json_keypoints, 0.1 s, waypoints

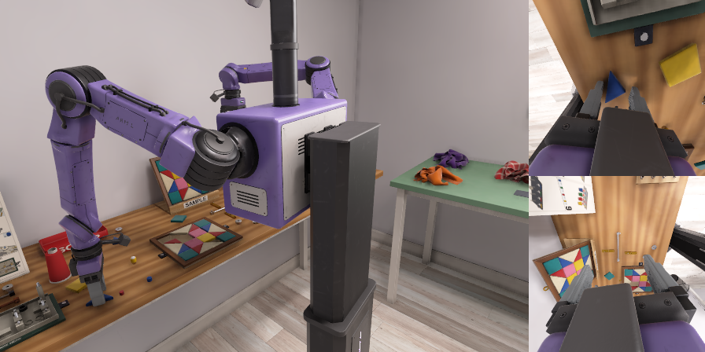R 510 -301 333, 0 0 -100, -100 -1 0, 94. L 403 388 18, 0 0 -100, 87 -49 0, 48. Base. Camera -400 662 577, 59 -74 -33, -79 -61 -5
{"right": {"points": [510.1, -300.4, 452.9, 566.9, -300.2, 332.9, 453.2, -301.2, 332.9]}, "left": {"points": [403.0, 388.3, 138.0, 432.7, 371.7, 18.0, 373.3, 405.2, 18.1]}, "base": [0.0, 0.0, 0.000]}

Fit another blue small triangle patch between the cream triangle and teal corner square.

{"right": {"points": [510.2, -300.1, 452.8, 567.0, -299.8, 332.8, 453.3, -300.8, 332.8]}, "left": {"points": [403.1, 388.2, 136.9, 424.1, 376.6, 16.9, 382.1, 400.3, 16.9]}, "base": [0.1, 0.0, 0.000]}
